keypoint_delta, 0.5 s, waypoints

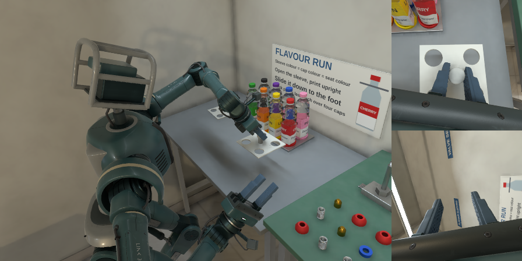R 120 532 549, 73 -63 26, 60 77 21, 50. L 173 609 892, 55 82 16, 26 1 -97, 25. Base. Camera 788, -7 53 85, 99 13 0

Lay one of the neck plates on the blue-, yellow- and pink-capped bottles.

R500500500 L584366603493500527505501479 B500500500
